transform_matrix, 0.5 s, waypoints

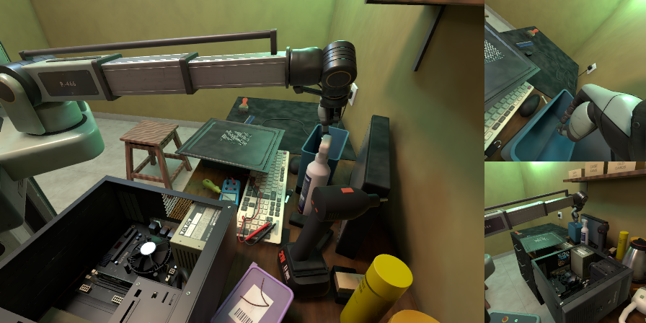R 681 -519 202, 6 -14 -99, 81 59 -4, 0, tips 15 37 124, 17 55 125, 6 44 69, -10 41 61. Camera 135 -865 523, 48 66 -58, 82 -58 2
matrix: -0.585 0.809 0.058 0.681 0.798 0.586 -0.142 -0.519 -0.149 -0.036 -0.988 0.202; gripper: 0.000; thumb: 0.015 0.037 0.124; index: 0.017 0.055 0.125; middle: 0.006 0.044 0.069; ring: -0.010 0.041 0.061

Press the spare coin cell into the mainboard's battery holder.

matrix: -0.584 0.809 0.058 0.681 0.798 0.586 -0.142 -0.519 -0.149 -0.036 -0.988 0.202; gripper: 0.009; thumb: 0.015 0.030 0.125; index: 0.015 0.065 0.125; middle: 0.006 0.044 0.073; ring: -0.010 0.040 0.065
